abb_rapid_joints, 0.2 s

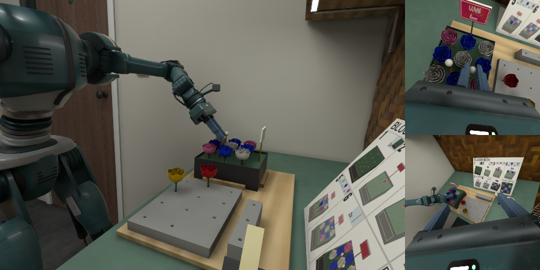R joints 66 63 -9 127 -85 88 30, 397 -232 492, 69 52 -50, 54 -83 -12, 110. L joints 83 59 -98 119 -142 63 75, 525 231 157, 68 -1 -73, -1 -100 0, 15. Torso joints 416. Base. Camera 689 -475 322, -30 93 -23, 95 32 4
T_ROB_R: MoveAbsJ [66.3,63.2,-8.8,126.8,-85.1,88.0,29.8], vmax, fine, tool0;
T_ROB_R: g_MoveTo 110.0;
T_ROB_L: MoveAbsJ [83.0,58.5,-97.8,119.1,-141.8,63.0,75.3], vmax, fine, tool0;
T_ROB_L: g_MoveTo 14.7;
Set_torso [415.7];
Set_base [0.0,0.0,0.0];

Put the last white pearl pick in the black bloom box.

T_ROB_R: MoveAbsJ [66.7,63.0,-9.0,126.6,-85.1,88.2,29.9], vmax, fine, tool0;
T_ROB_L: MoveAbsJ [82.8,58.4,-98.0,118.9,-142.1,62.8,75.5], vmax, fine, tool0;
T_ROB_L: g_MoveTo 11.9;
Set_torso [414.8];
Set_base [0.0,0.1,0.0];
